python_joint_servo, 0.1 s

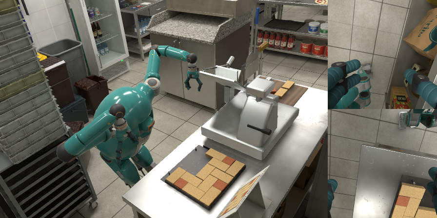R joints 134 118 -66 128 131 -114 -40, 271 -359 262, 0 0 -100, 0 100 0, 126, tips 0 -75 146, 12 74 147, -12 74 147. L joints 97 140 -71 127 -65 85 6, 271 477 140, 1 0 -100, 99 -10 1, 63, tips 0 41 146, 12 -39 146, -12 -39 146. Torso joints 405. Base. Camera 1007 -1155 1190, -44 71 -56, 88 46 -12
right.servo_j([2.333, 2.054, -1.153, 2.238, 2.283, -1.998, -0.705])
right.gripper.move(0.126)
right.move_thumb(0.000, -0.075, 0.146)
right.move_index(0.012, 0.074, 0.147)
right.move_middle(-0.012, 0.074, 0.147)
left.servo_j([1.693, 2.438, -1.244, 2.220, -1.134, 1.488, 0.107])
left.gripper.move(0.063)
left.move_thumb(0.000, 0.041, 0.146)
left.move_index(0.012, -0.039, 0.146)
left.move_middle(-0.012, -0.039, 0.146)
torso.move(0.405)
base.move(0.000, 0.000, 0.000)

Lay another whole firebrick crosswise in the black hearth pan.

right.servo_j([2.334, 2.053, -1.152, 2.239, 2.285, -1.999, -0.702])
left.servo_j([1.694, 2.440, -1.246, 2.220, -1.133, 1.487, 0.104])
left.gripper.move(0.062)
base.move(0.006, 0.028, -0.015)
